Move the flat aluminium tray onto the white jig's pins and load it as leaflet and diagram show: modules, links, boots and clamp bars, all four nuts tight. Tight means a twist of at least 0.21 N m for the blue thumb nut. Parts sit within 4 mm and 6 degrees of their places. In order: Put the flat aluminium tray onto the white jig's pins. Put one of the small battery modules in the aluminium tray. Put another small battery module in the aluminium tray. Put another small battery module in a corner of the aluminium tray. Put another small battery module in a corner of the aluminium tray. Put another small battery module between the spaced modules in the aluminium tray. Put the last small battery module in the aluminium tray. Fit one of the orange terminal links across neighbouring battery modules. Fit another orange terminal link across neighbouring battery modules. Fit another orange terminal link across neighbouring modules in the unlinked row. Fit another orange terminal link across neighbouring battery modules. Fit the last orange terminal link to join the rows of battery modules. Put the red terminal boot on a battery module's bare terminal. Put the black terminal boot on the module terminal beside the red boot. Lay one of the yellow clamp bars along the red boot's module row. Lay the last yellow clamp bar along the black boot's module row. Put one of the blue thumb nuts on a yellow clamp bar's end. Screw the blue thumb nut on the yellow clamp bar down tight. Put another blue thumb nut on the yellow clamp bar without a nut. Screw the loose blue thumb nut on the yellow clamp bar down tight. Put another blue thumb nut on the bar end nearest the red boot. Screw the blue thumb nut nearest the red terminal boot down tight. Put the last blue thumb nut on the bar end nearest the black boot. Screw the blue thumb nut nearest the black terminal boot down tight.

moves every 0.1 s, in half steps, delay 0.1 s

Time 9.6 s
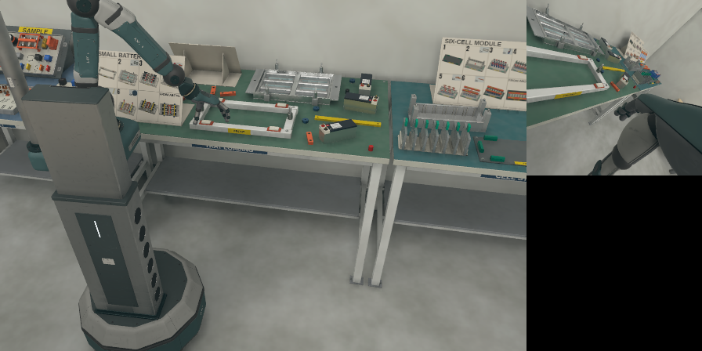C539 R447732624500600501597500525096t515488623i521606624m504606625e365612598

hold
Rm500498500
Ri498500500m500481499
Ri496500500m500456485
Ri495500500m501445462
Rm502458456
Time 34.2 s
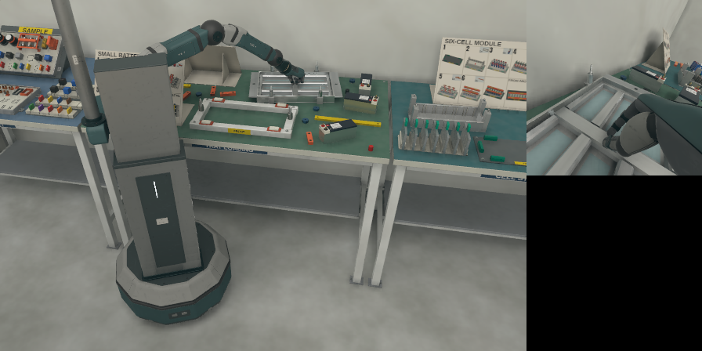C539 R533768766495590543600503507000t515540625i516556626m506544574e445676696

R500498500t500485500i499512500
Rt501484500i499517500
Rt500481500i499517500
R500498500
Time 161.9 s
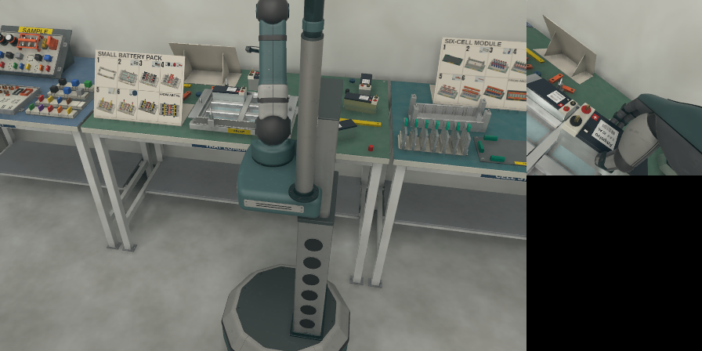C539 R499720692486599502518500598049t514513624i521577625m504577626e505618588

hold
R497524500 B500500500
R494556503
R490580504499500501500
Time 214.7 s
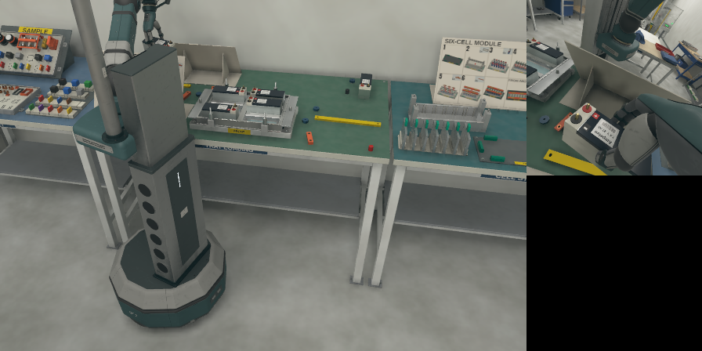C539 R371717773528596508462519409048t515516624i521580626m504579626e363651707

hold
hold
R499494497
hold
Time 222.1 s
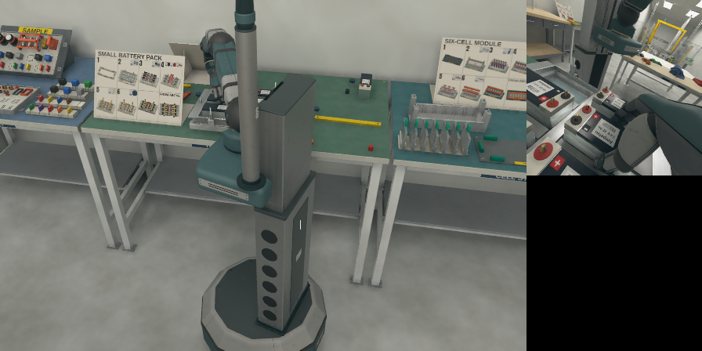C539 R453752700532595496486501401060t515508625i521586626m503581625e459670651

R496486495t500495500i500504500m501514499
R496456495t500495500m501515499
R499436497508508493500m501515499
R504432505521526484500m500501500
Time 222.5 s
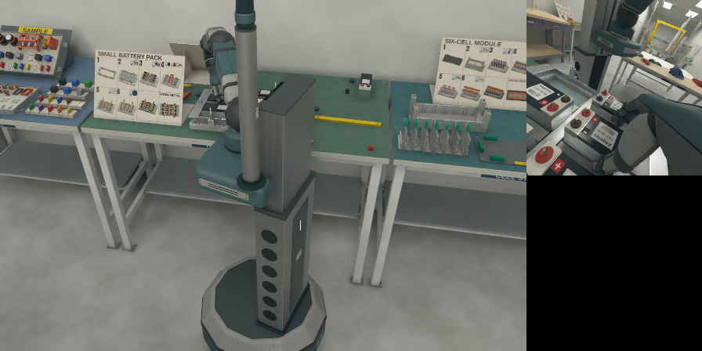C539 R453748700532595496486501401070t515505625i521588626m504592625e459668650

R509452512529542477500m500495501
R513478517533552475500m499493501
R515496518535558474500
R515502518536562477500
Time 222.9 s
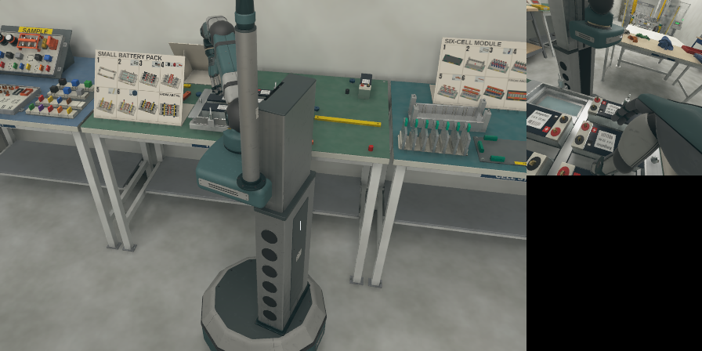C539 R455737702547588503461524411072t515504625i521590626m505592625e461658646

R515502518536564481500
R516500521535564483500
R518500524533566487500
R521500528531566490500
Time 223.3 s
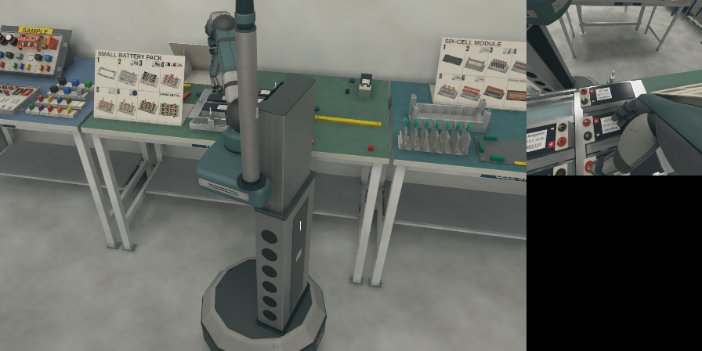C539 R459737707562579498429554454071t515504625i521590626m504590626e465650643

R521500533530566492500
R519498539531568495500
R519498543531570499500
R522500547530570501500
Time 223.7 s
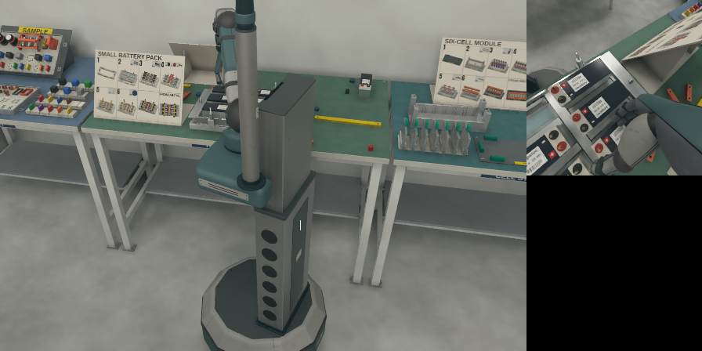C539 R463737713562577485422562500071t515504625i521590626m504590626e468649642

R522500550528568504500
R522498550528568507500
R522498550529568510500
R523498548528568511500
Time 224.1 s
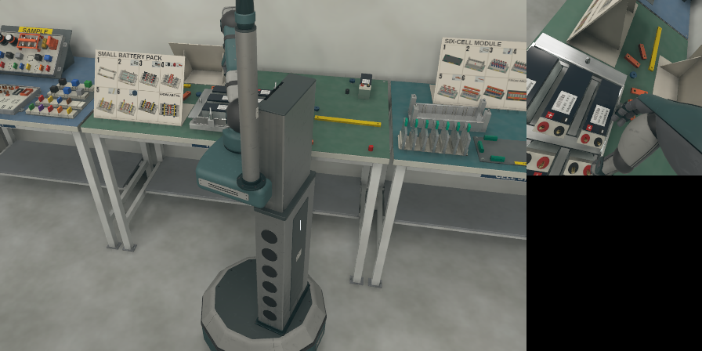C539 R468737725545585471438553558071t515504625i521590626m504590626e474648643

R524498551528568516500
R527498554529568519500
R527498557528566520500
R530498564528564523500
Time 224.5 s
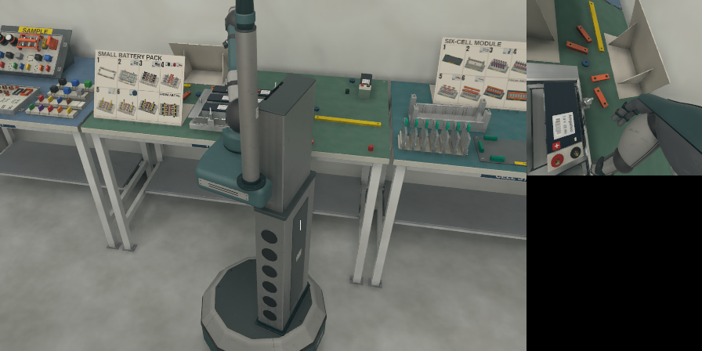C539 R472737736519594473473532591071t515504625i521590626m504590626e478648643

R532498569529564526500
R533500572530562529500
R533502574530560531500
R535502575531560534500
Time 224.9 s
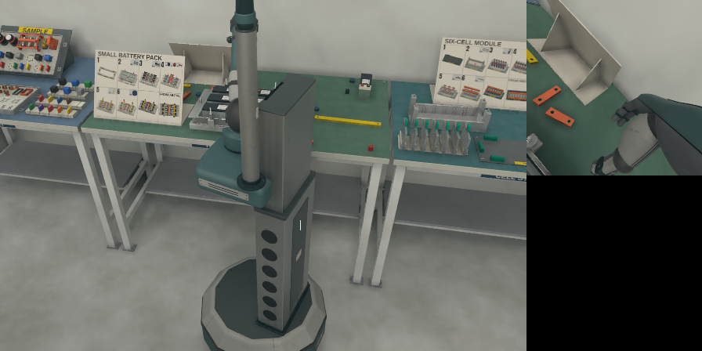C539 R477737750493599488510513599071t515504625i521590626m504590626e481650645

R535504575532558537500
R533504574533556539500
R534516570533550539500
R529538563528542536500
